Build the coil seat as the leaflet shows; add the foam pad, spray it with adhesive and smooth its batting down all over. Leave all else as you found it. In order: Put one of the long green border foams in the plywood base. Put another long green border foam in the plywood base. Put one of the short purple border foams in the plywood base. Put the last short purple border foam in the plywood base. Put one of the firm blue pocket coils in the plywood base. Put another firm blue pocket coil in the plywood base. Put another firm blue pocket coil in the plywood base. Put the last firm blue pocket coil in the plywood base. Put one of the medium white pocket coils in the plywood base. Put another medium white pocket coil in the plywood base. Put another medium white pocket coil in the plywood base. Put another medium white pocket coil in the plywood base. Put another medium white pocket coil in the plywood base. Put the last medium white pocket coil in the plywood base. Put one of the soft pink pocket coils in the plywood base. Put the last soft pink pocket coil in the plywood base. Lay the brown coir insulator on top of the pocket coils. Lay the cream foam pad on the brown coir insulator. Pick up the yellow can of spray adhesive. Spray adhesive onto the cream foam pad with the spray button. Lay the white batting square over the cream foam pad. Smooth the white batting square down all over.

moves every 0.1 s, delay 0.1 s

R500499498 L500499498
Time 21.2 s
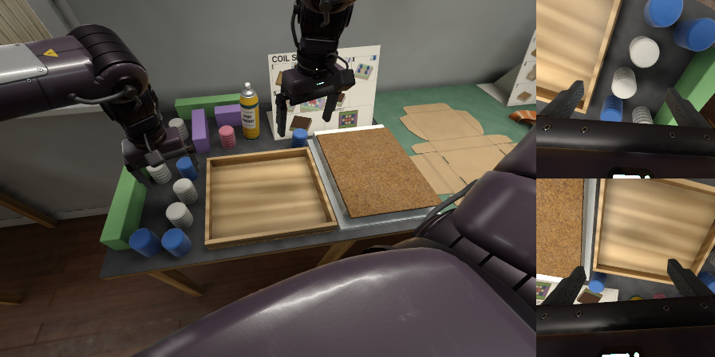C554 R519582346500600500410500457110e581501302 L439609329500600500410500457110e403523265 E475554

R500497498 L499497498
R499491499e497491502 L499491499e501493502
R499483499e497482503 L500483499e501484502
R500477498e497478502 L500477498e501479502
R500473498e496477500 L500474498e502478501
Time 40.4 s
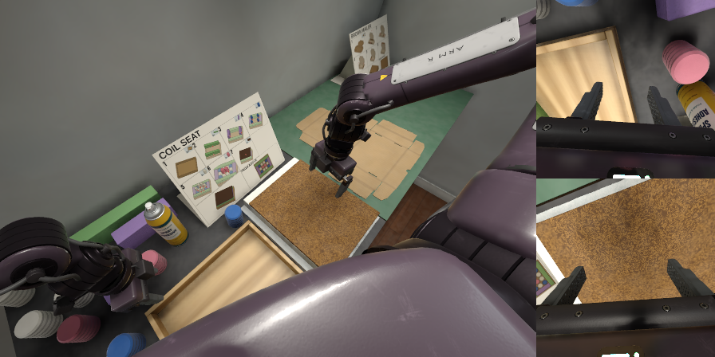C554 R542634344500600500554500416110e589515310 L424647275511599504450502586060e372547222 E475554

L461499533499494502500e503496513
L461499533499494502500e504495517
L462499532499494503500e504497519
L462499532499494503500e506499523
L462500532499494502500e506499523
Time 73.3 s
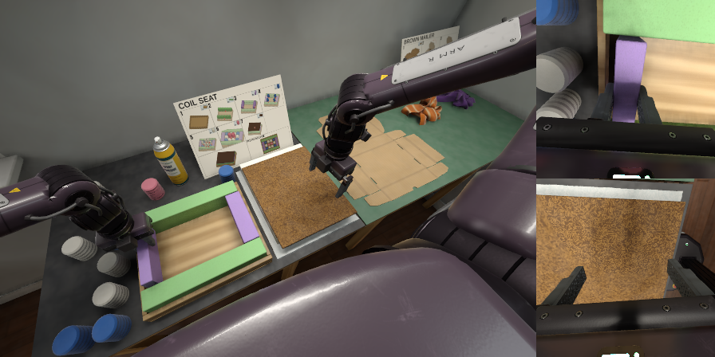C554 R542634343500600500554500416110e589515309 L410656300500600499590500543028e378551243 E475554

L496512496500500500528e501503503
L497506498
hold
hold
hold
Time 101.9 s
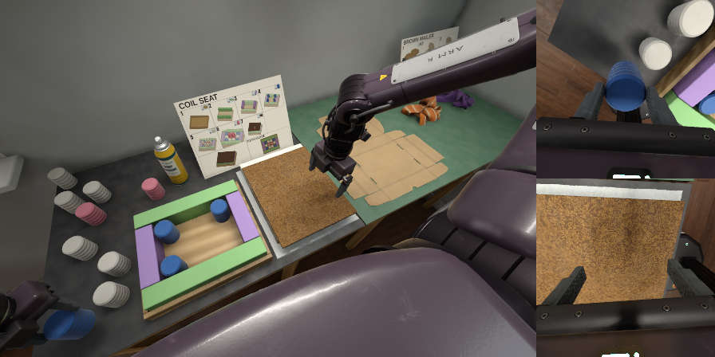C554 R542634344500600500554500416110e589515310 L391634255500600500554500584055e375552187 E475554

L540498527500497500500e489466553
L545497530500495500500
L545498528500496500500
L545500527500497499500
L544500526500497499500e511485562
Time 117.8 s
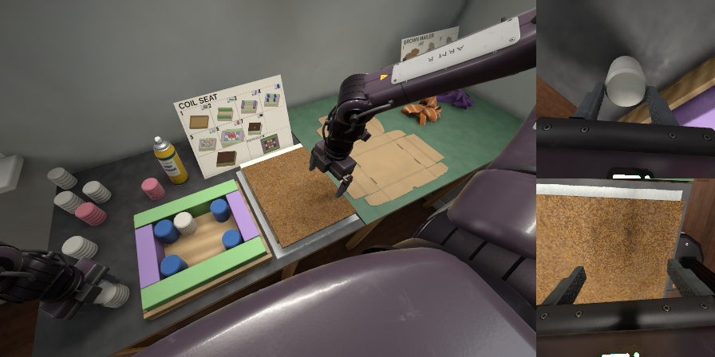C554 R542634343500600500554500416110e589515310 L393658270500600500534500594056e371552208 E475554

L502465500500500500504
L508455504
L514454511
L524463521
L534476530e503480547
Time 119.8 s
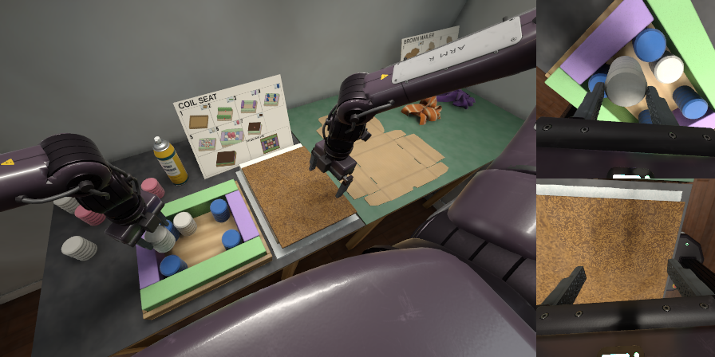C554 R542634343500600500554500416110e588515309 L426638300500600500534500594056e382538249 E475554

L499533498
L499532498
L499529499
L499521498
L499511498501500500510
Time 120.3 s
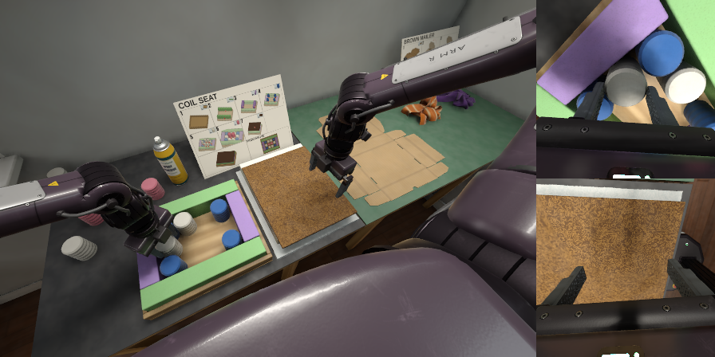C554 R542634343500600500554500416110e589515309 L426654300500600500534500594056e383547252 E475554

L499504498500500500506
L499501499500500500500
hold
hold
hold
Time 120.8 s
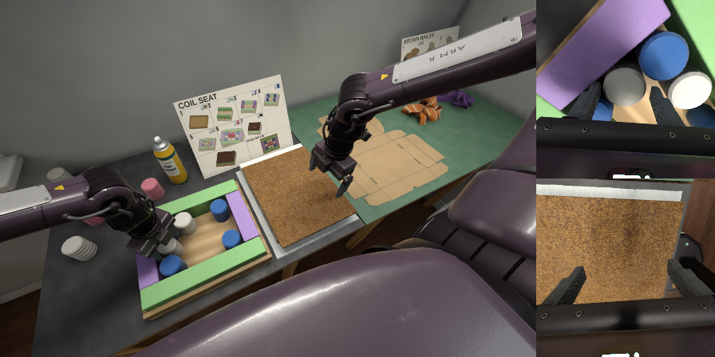C554 R542634343500600500554500416110e589515309 L425656300500600500534500594062e383548252 E475554

hold
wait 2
L495485499500500500512e499489497
L488472499
L473476499
L457487499
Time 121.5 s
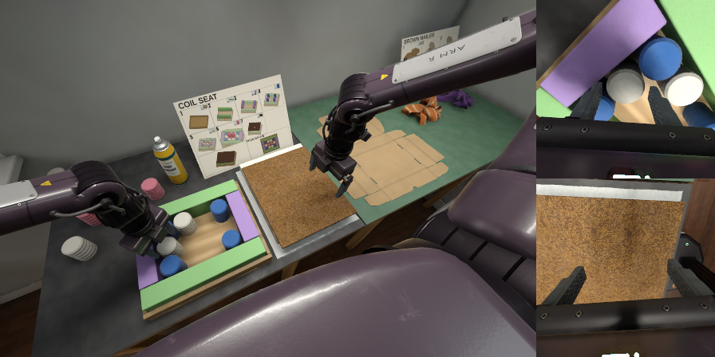C554 R542634343500600500554500416110e588515309 L421648300500600500534500594071e381543247 E475554

L449494500
L448498500
L449500501e495498488
L449500501e497498492
L449499501e496503491
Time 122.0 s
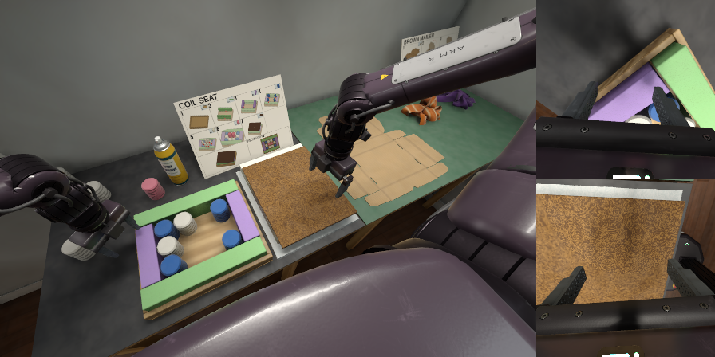C554 R542634343500600500554500416110e589515309 L394647301500600500534500594074e377542237 E475554

L449499500e496510493
L449500499e498507497
L450500500
L450499501e502508508
L454501501e503511511
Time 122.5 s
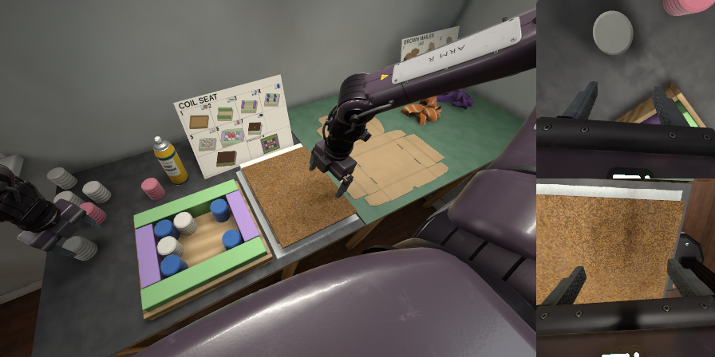C554 R542634343500600500554500416110e589515309 L365646302500600500534500594074e376545236 E475554

L468509499
L482514499
L493510499
hold
hold
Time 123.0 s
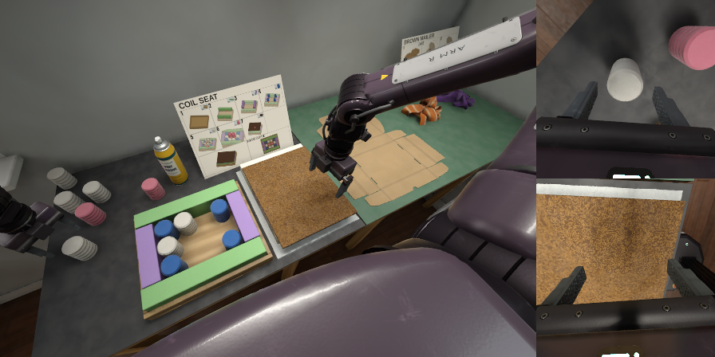C554 R542634343500600500554500416110e589515309 L352651302500600500534500594074e377549239 E475554

hold
L502507499
L502515499
L502516498
L502512499
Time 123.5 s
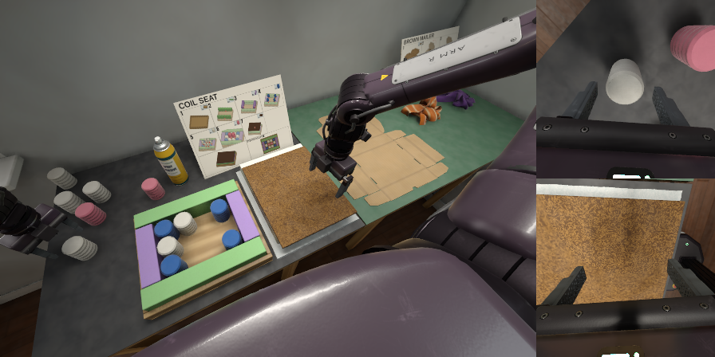C554 R542634343500600500554500416110e589515309 L352655302500600500534500594074e377552240 E475554

L501506499
L501501499
hold
L501499498500500500477
hold
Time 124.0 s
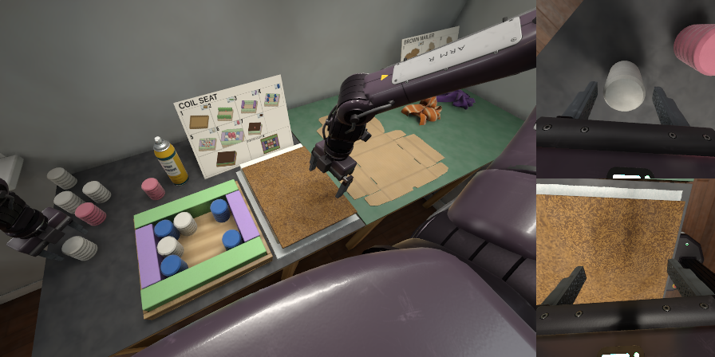C554 R542634343500600500554500416110e589515309 L353658302500600500534500594074e377553240 E475554

hold
hold
hold
hold
L500496499
L501482499500500500494
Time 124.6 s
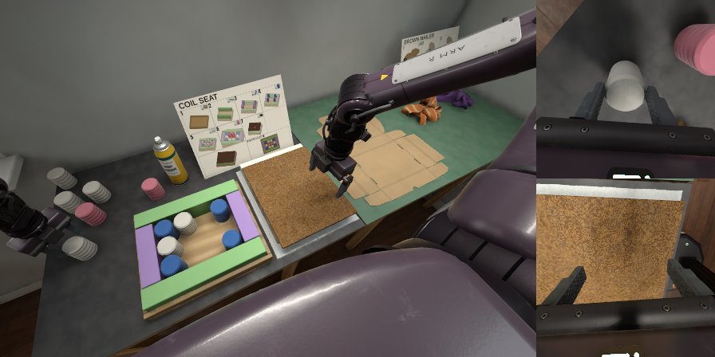C554 R542634343500600500554500416110e589515309 L353658302500600500534500594055e377552240 E475554

L502467499
L508456499
L517453498
L531462498
L543475498e499488492
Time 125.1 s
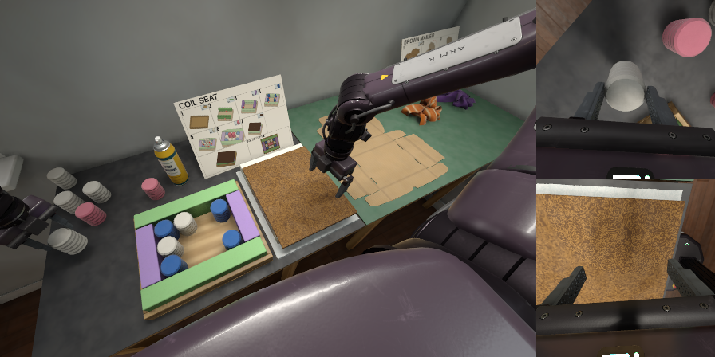C554 R542634343500600500554500416110e589515309 L358638302500600500534500594055e375543233 E475554

L550487499e500493497
L553495499e501497502
L554499499e502499506
L553500499e503498509
L553500498
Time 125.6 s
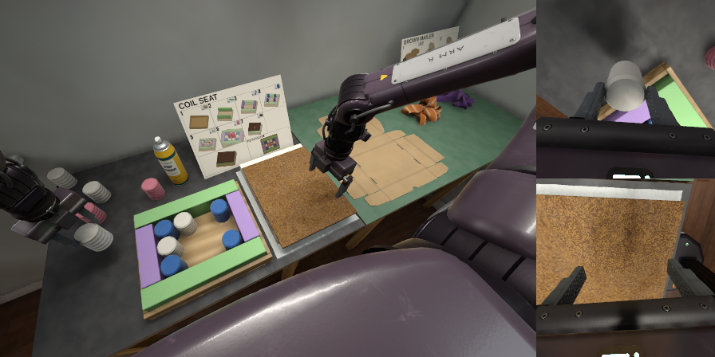C554 R542634343500600500554500416110e589515309 L386633302500600500534500594055e375540233 E475554

L554499498
L554499498e510492522
L553500498e511490523
L553500498e513496526
L553500498e515499528
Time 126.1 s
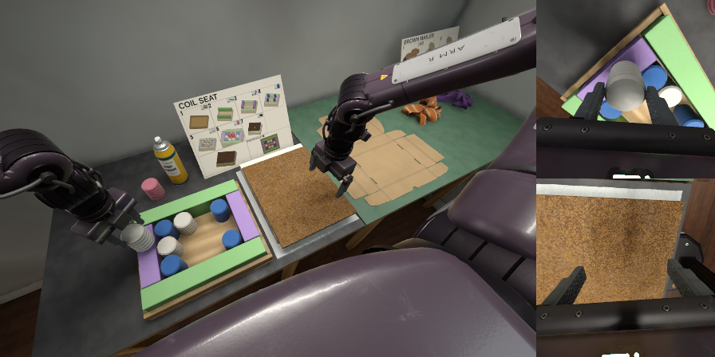C554 R542634343500600500554500416110e589515309 L416633301500600500534500594055e380538244 E475554

L553499499
L552499499e521496531
L552499498e526491532
L549500498e527494530
L540500498
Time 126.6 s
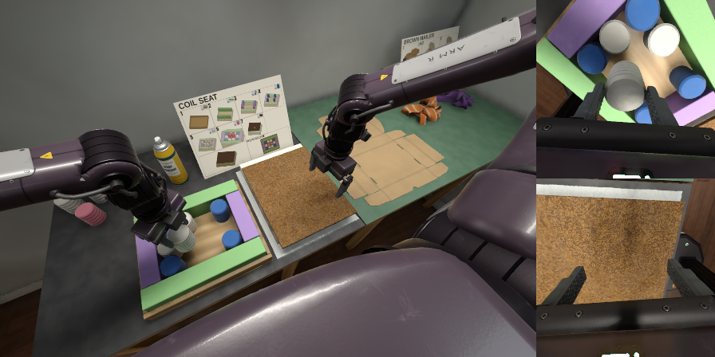C554 R542634343500600500554500416110e588515309 L445634301500600500534501594055e393535261 E475554

L529499498
L514499498
hold
hold
hold
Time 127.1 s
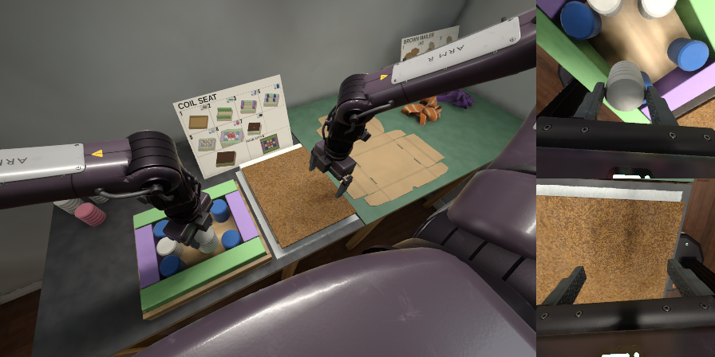C554 R542634343500600500554500416110e588515309 L456634301500600500534500594055e397536266 E475554

hold
hold
L500514499
L500529499
L499536498
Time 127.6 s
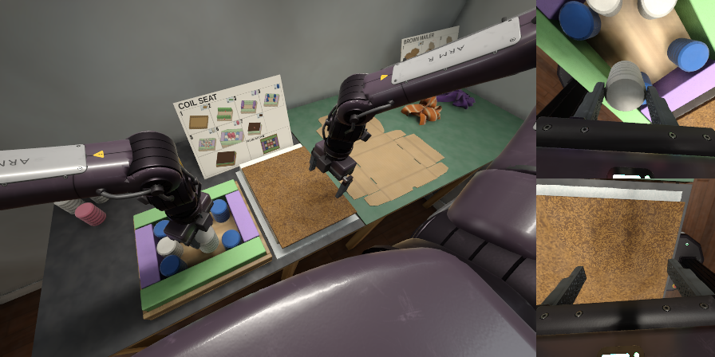C554 R542634343500600500554500416110e588515309 L456638301500600499534501594055e398540267 E475554

L499536498
L499531498e505516506
L500523498
L503513498
L504506497501499500510
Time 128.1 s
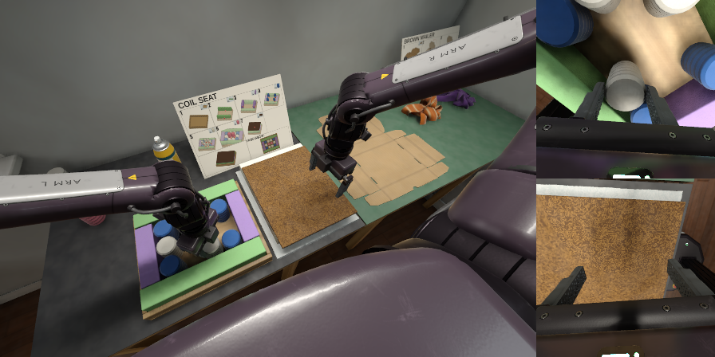C554 R542633343500600500554500416110e589515309 L456654300500600499534501594055e400547270 E475554

L502502497501499500506
L500500498500500500500
hold
L500499499
hold
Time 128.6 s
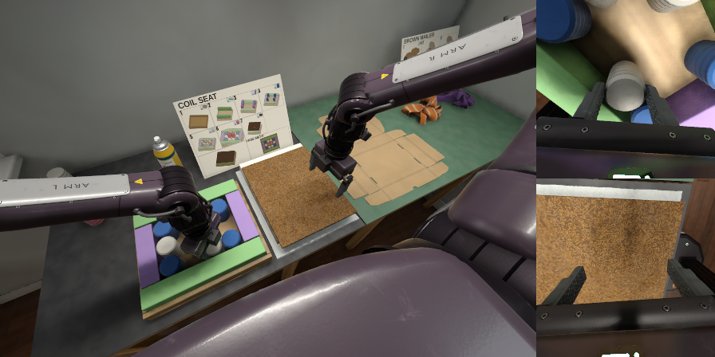C554 R542633343500600500554500416110e588515309 L457655300500600500534500594061e401548270 E475554

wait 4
L499500497
hold
hold
hold
L500488498
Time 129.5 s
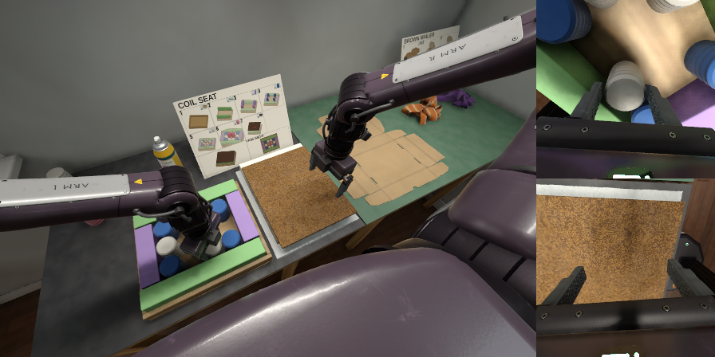C554 R542633343500600500554500416110e589515309 L457655300500600500534500594061e400548270 E475554

L500477498
L499476499
L499482499
L500490499
L499496499
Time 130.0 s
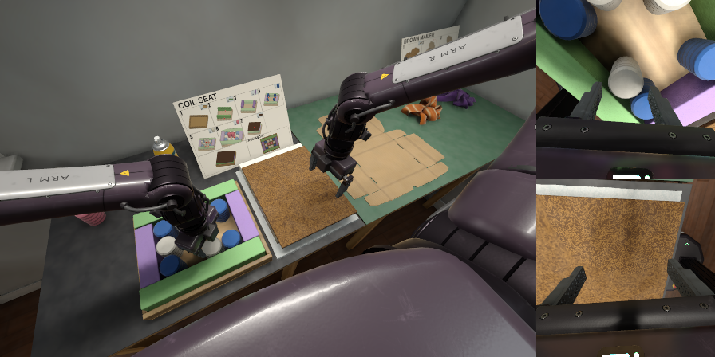C554 R542633343500600500554500416110e588515309 L457646300500600500534500594061e399543269 E475554

hold
hold
L500500499 B500501499
B503507493
B508518481
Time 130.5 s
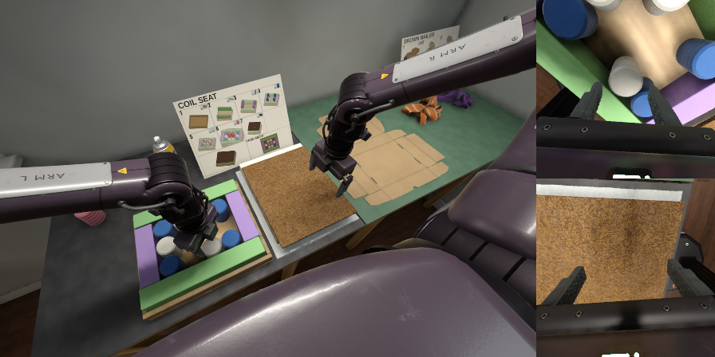C554 R542634343500600500554500416110e588515309 L457645300500600500534500594061e398543269 E475554

B514530468
B519541457
B523549450
B525552446
B526552445
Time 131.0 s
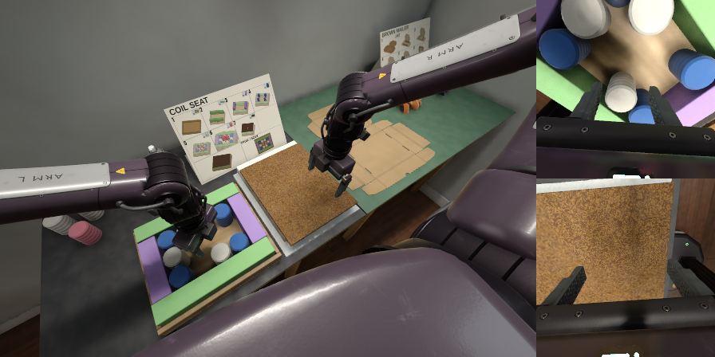C554 R541633343500600500554500416110e586515308 L456646300500600500534500594061e396543271 E475554

B525549447
B521544453
L502499499 B517535462
B511524474
B505512487
